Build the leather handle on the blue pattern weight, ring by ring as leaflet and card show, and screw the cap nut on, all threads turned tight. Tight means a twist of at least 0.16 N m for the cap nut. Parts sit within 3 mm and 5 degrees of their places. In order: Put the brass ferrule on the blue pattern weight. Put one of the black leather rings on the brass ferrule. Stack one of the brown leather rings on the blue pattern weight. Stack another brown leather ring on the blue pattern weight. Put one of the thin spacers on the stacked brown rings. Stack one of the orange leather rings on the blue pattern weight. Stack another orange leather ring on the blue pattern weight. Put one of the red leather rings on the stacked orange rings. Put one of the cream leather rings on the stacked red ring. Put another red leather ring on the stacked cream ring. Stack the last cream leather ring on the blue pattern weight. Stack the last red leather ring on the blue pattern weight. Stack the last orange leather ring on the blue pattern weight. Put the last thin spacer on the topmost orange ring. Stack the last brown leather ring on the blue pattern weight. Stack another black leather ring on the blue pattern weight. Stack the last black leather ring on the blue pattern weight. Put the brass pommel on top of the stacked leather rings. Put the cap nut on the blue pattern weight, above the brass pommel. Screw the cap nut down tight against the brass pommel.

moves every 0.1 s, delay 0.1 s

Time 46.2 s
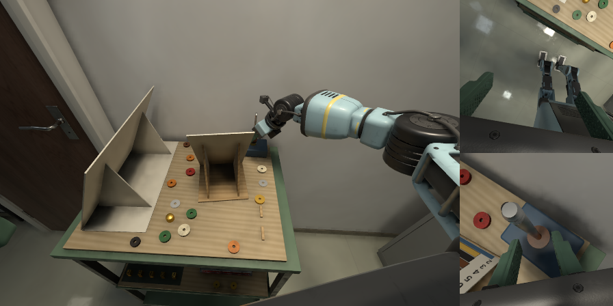C543 R526619396464584540573500568041e592555315 L432548266500600499598500522110e367513229 E488543

R504496452501500502500
R499499448501500502500e534490484
R496500447501500501500e528492485
R494501446501500501500e524498485
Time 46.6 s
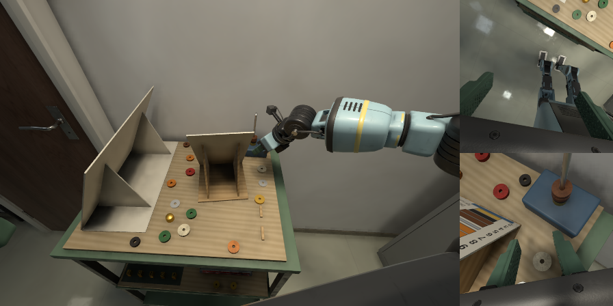C543 R527618374462583542574500568044e607550308 L432548266500600499598500522110e368513229 E488543

R490502447501500502500e519502487
R486502448501500502500e512505491
R481503450e503508497
R475502454501500501500e494509504
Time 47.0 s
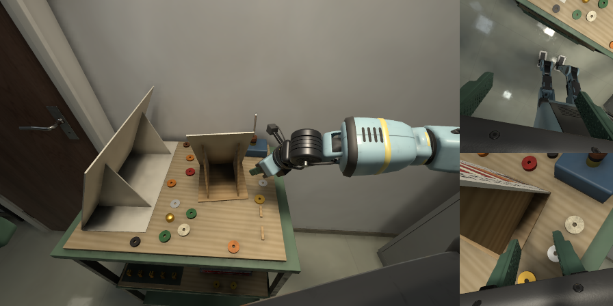C543 R521619351460581544574500567044e613553304 L432548267500600499598500522110e367513229 E488543

R468503457500501500500e483510511
R462504461e472511517
R457503469e462511520
R453507474e454513521
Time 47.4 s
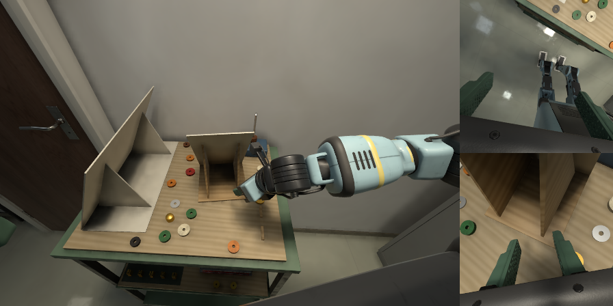C543 R505620334461581544575500567044e602558311 L432548266500600499598500522110e367513229 E488543

R450507483498500499500e448511520
R448509491e445510517
R448512499498499499500e445509512
R448511505498499498500
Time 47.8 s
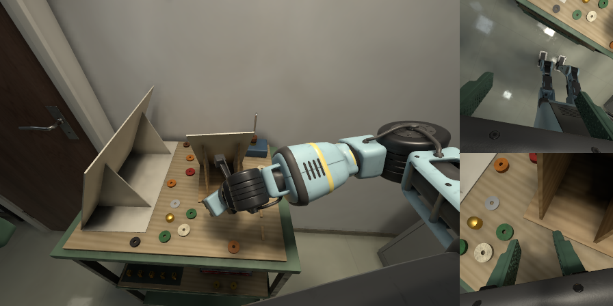C543 R483624330462583542574500567044e578562318 L432548266500600499598500522110e368513229 E488543

R449511510
R451514512499498499500
R457513513499498499500
R464511513499499499500e463503496
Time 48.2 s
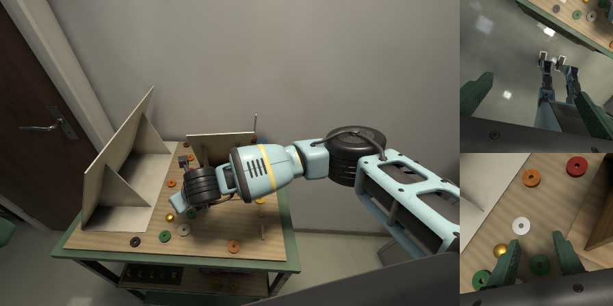C543 R462630334464584539573500568044e557566318 L432548266500600499598500522110e368513229 E488543

R474508511499499500500
R484504508
R493503504500500500500
hold
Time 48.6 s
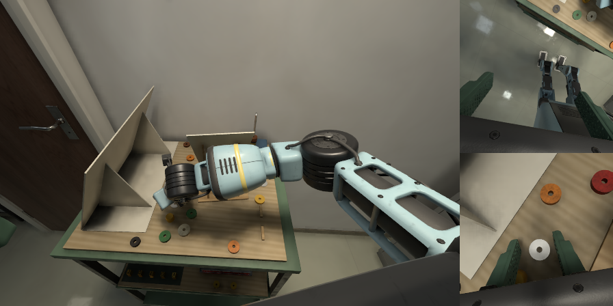C543 R453632338464585538573500569044e548567316 L432548266500600499598500522110e368513229 E488543

hold
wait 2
R502503498
R504506497
R503510498
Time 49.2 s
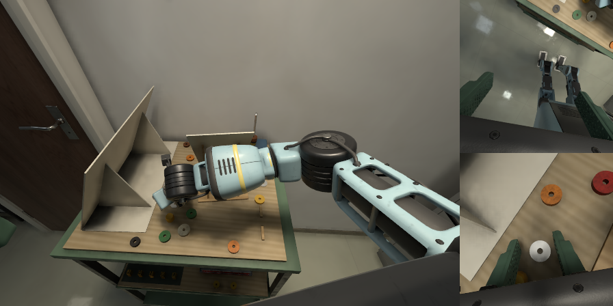C543 R454633337464585538573500569044e549568316 L432548266500600499598500522110e368513229 E488543

R501512500
R500510500
R500506500
hold
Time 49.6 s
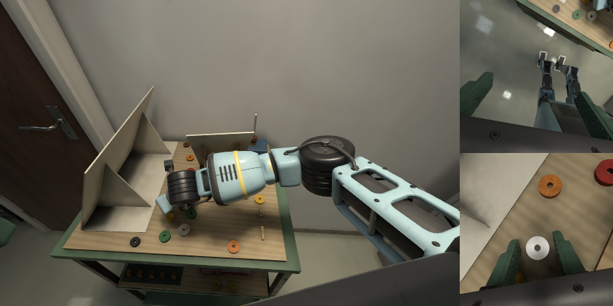C543 R455637337464585538573500569044e549570316 L432548266500600499598500522110e368513229 E488543

R500501500
R500500500500499500482
hold
R500500500500500500500
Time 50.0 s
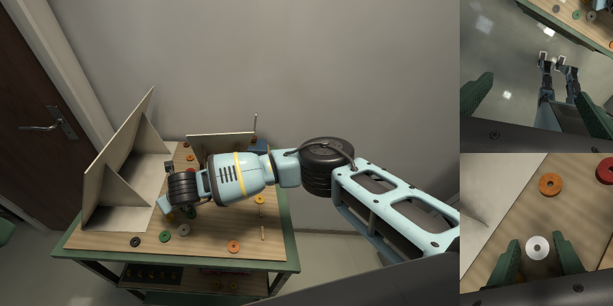C543 R454638337463585538572500569031e549570316 L432548266500600499598500522110e367513229 E488543

hold
R500500500
R501497500
R503492499
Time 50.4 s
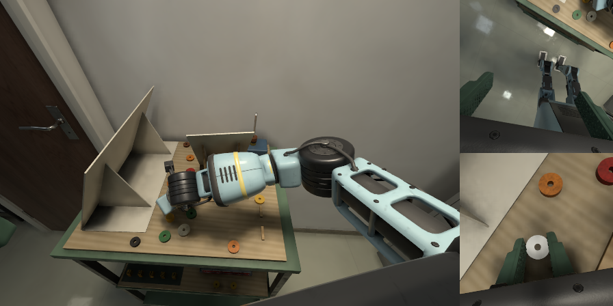C543 R455637337464585538572500569028e549570316 L432548266500600499598500522110e368513229 E488543

R510481497500501500500
R519472495501501501500
R530467493501502502500e533480508
R539466492501503501500e540478507
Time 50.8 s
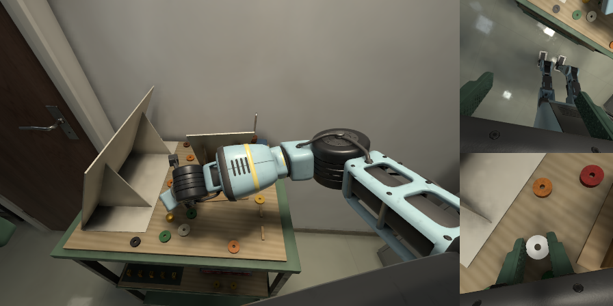C543 R463626335463584540574500568028e558564318 L432548266500600499598500522110e368513229 E488543

R544466494502503501500e544479503
R545467496502503501500e546481500
R547469500501503501500e547481496
R548472503500503501500e548482493
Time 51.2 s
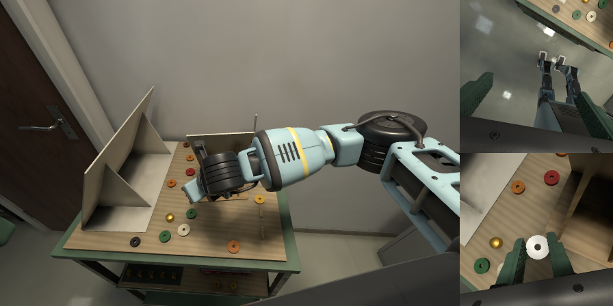C543 R483612333463582544577500564028e578555319 L432548266500600499598500522110e368513229 E488543

R549472508501503501500e549482488
R550476510501503500500e549484484
R549476514501504500500e548485481
R548479518500504500500e545488478
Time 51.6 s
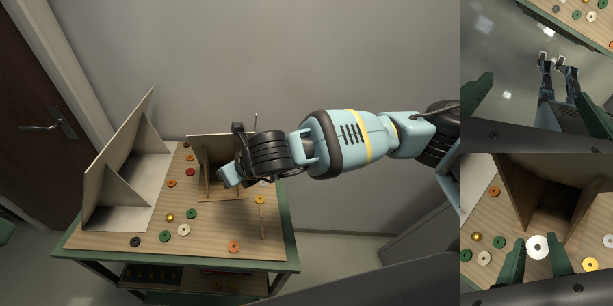C543 R504600337465581547580500560028e600548312 L432548266500600499598500522110e367513229 E488543

R547480524500504500500e541490477
R544481529501504500500e533491478
R539484536500506500500e523493483
R532484543500507500500
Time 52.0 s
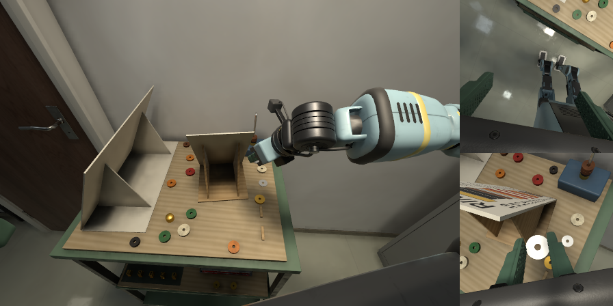C543 R524591353468580550585500553028e615544303 L432548266500600500598500522110e367513229 E488543

R523489548499508499500
R515492553499509499500
R505494555499510499500
R498496555498510499500e467494521
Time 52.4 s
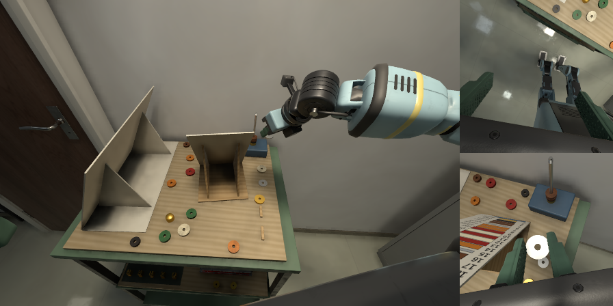C543 R530588373475582552590500543028e610543306 L432548266500600499598500522110e367513229 E488543

R492499554497511499500 L500500500
R489500553498511499500
R489503547498509498500
R491504538499508499500
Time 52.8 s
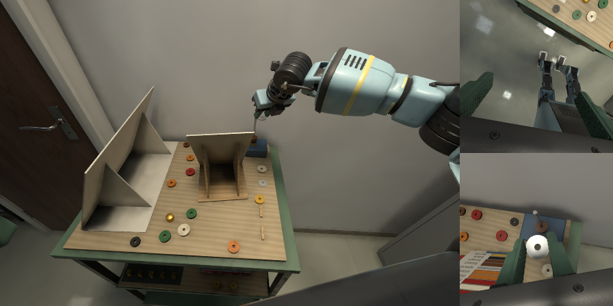C543 R526588396484585551596500529028e591542315 L432548267500600499598500522110e368513229 E488543

R493503526500506499500
R496502515500503500500
R498501507500501500500
R499501502
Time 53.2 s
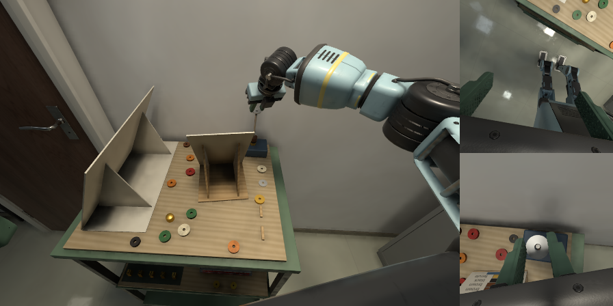C543 R524589404487585551597500524028e582543318 L432548267500600499598500522110e368513229 E488543

hold
hold
R500501500
R500503500
R499504499
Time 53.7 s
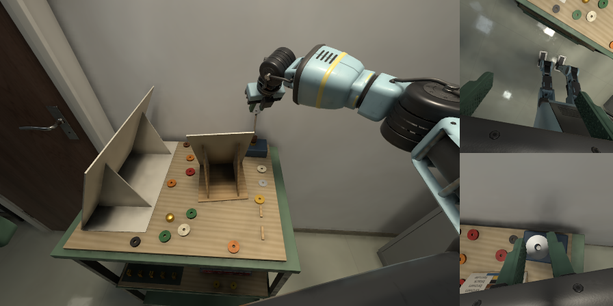C543 R524590404488585551597500524028e582544318 L432548267500600499598500522110e368513229 E488543

R499505499
R500506500
R500510500
R500521501
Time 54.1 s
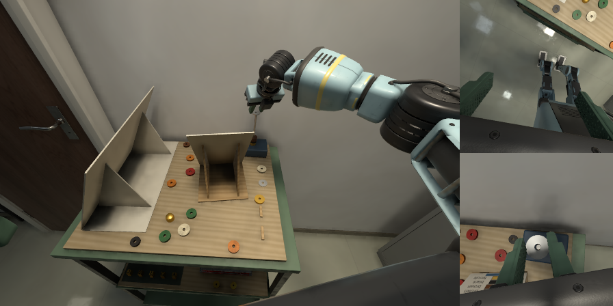C543 R524592404488585551597500524028e582545318 L432548267500600499598500522110e367513229 E488543

R500530501
R500543500
R500542500
R500539500
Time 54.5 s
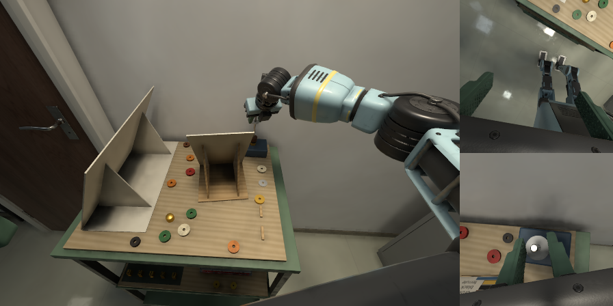C543 R524606403488585551597500524029e581552318 L432548266500600499598500522110e368513229 E488543

R500533500e496513500
R499520500
R499508500500501500514
R500502500
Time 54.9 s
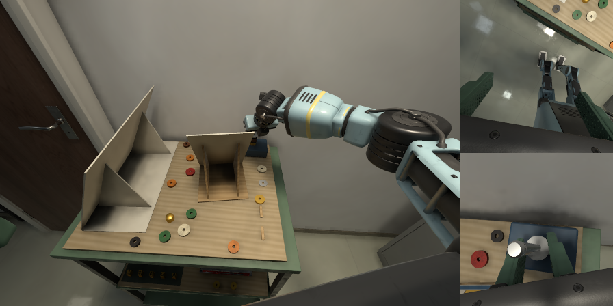C543 R524618403488585551597500524029e580556318 L432548266500600499598500522110e368513229 E488543

hold
hold
hold
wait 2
R501497493
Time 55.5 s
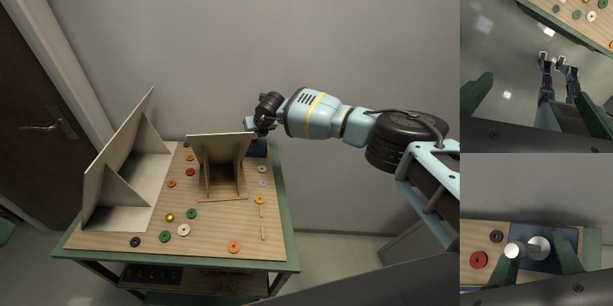C543 R524618403488585551597500523043e580556318 L432548266500600499598500522110e368513229 E488543

R500493486499502500500
R495489480498503500500
R488487477497502499497
R475485476496502499500
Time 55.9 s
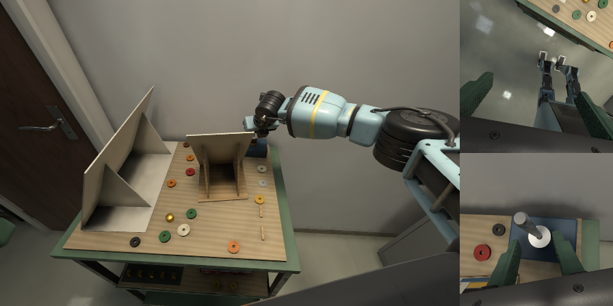C543 R523615397490586550598500520043e584553318 L432548266500600499598500522110e367513229 E488543

R463483477495502499500
R455484480495501499500
R451485483496500499500
R449487486496499499500
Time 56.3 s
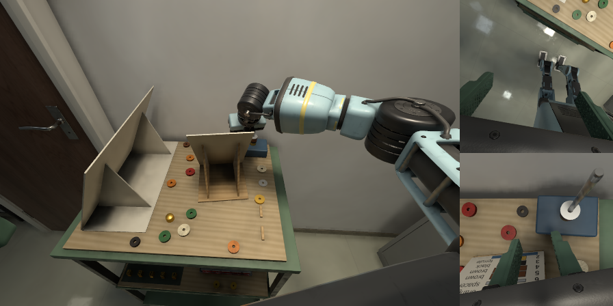C543 R506608387492589545598500518040e572550320 L432548266500600499598500522110e368513229 E488543

R449489488496499500500e453492502
R448491490496499500500
R448492491497499499500
R447495489498499499500
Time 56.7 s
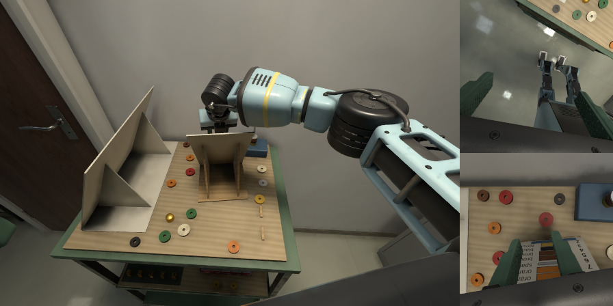C543 R484603382492592539598500520040e549547319 L432548266500600499598500522110e368513229 E488543

R448496486
R451498481502500501500
R454500476505500501500
R460504471508499502500
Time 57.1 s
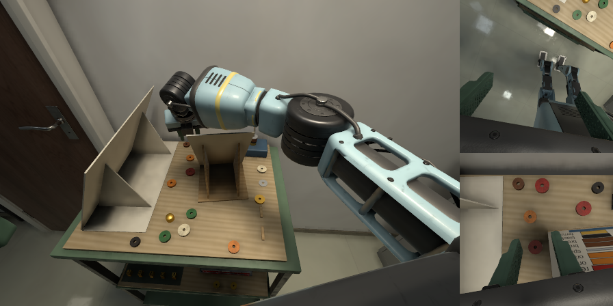C543 R462602375492592539598500520040e530547313 L432548266500600499598500522110e368513229 E488543

R466509468511498502500
R476517470512497503500
R484525473511496503500
R492534480510494503500
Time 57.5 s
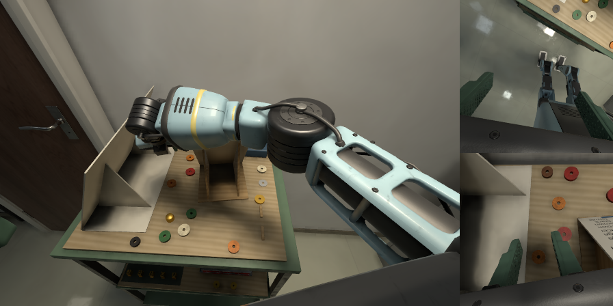C543 R449607362487584553597500524040e529550312 L432548266500600499598500522110e368513229 E488543

R497540485509492503500
R501542493505491502500
R501539500502491500500
R501529504500493500500
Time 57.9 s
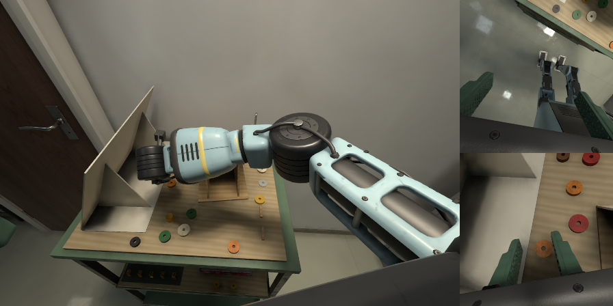C543 R447624357478577560594500535040e532559313 L432548266500600499598500522110e368513229 E488543

R500518503499496500500
R501508503
hold
R500500500
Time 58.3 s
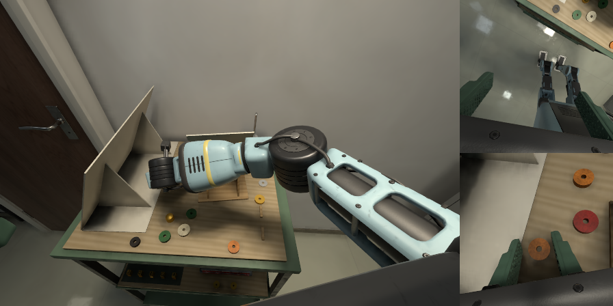C543 R448631358475578558592500540040e532562312 L432548266500600499598500522110e368513229 E488543

hold
R500502500
R500510500
R499517501500499500500
R499515501
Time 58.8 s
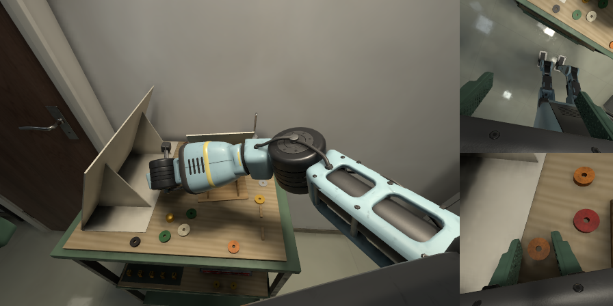C543 R448634358475578558592500540040e531565312 L432548266500600499598500522110e368513229 E488543

R500508500
R500502500
hold
hold
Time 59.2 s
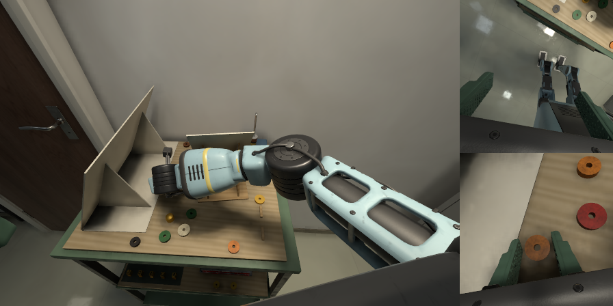C543 R447637358475578558591500540040e531566311 L432548266500600499598500522110e368513229 E488543

R500500500500500500488
hold
hold
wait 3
R500499500
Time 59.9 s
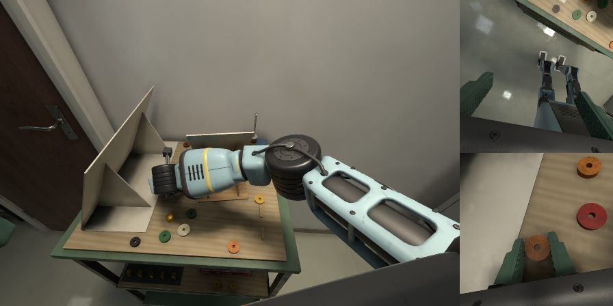C543 R447637358475578558591500540031e531566311 L432548266500600499598500522110e368513229 E488543

R500493500500501500496e499492501
R500485499500502500500
R501472498501504500500
R502462499502507501500
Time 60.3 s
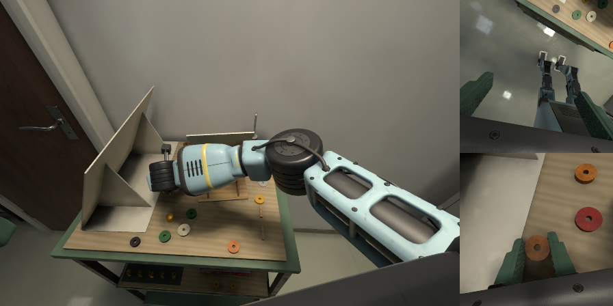C543 R448628358477577560593500536031e532562312 L432548266500600499598500522110e368513229 E488543

R502454503502510501500
R503453507500512500500
R504455515497511499500
R507461524494509498500
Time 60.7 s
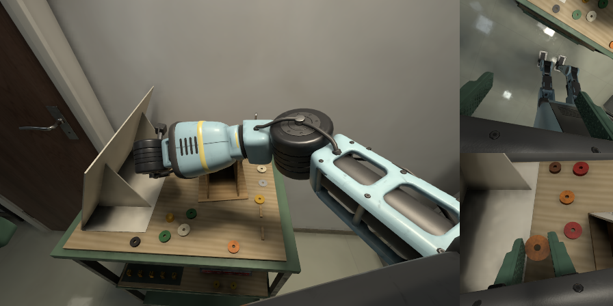C543 R449611361486577562598500522031e530551313 L432548266500600499598500522110e368513229 E488543

R512468530493507498500
R518474532493505499500
R527479531496503500500
R536483528498501500500
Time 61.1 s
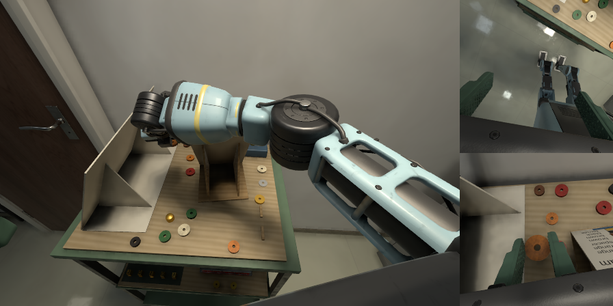C543 R459598376492583555599500514031e531546313 L432548266500600499598500522110e368513229 E488543

R542487524500499500500
R546489522501499500500
R547491520502498500500
R547491519503498500500e545491507
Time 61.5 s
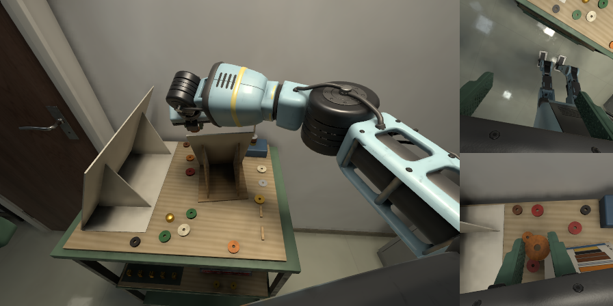C543 R476594384491582556599500516031e549543319 L432548266500600499598500522110e367513229 E488543

R547491519502498500500
R548491519502498501500
R548492518502498501500
R548493518502498500500
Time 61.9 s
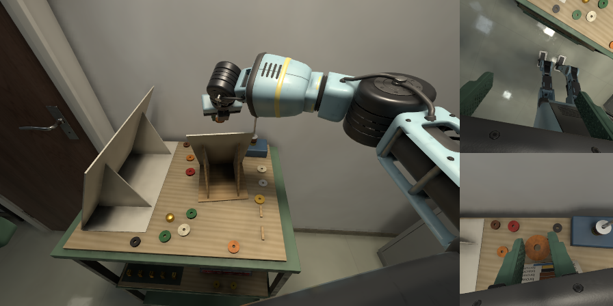C543 R497590393489580559598500519031e568541320 L432548266500600499598500522110e367513229 E488543

R547494519502498500500
R547496519502498500500
R541499517501498500500
R534502514501498500500
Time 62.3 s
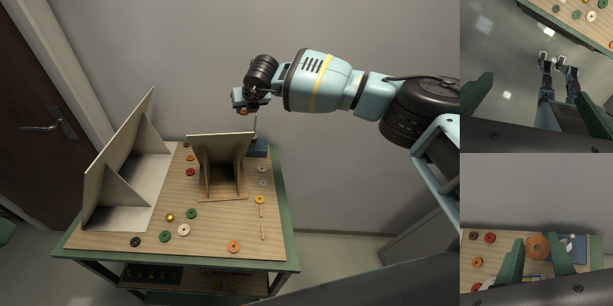C543 R517588401486579560598500522031e583542318 L432548266500600499598500522110e367513229 E488543

R524503510501499500500
R514502506
R506501502
hold
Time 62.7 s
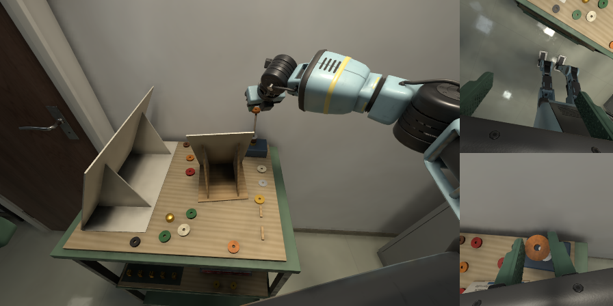C543 R524589404486578561597500523031e587543317 L432548266500600499598500522110e367513229 E488543

hold
hold
R500502500
R501503500500499500500
R501504500e502498499
